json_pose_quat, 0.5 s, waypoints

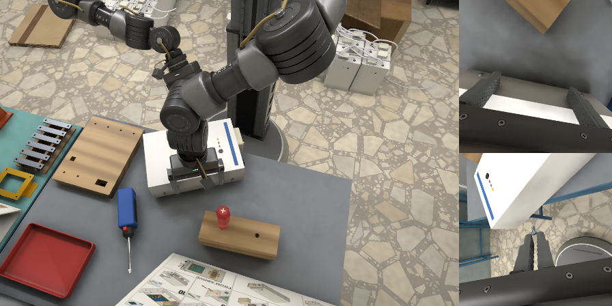R 330 -38 68, 36 59 -72, 25 -81 -53, 7. L 568 81 59, 8 6 -99, 58 -81 0, 109. Base. Camera 847 284 794, -47 -19 -86, -38 92 0
{"right": {"position": [0.330, -0.038, 0.068], "rotation": [0.301, -0.926, -0.066, -0.218], "gripper": 0.007}, "left": {"position": [0.568, 0.081, 0.059], "rotation": [0.015, -0.951, -0.306, -0.049], "gripper": 0.109}, "base": [0.000, 0.000, 0.000]}

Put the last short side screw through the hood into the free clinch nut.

{"right": {"position": [0.330, 0.028, 0.029], "rotation": [0.262, -0.895, -0.220, -0.287], "gripper": 0.000}}
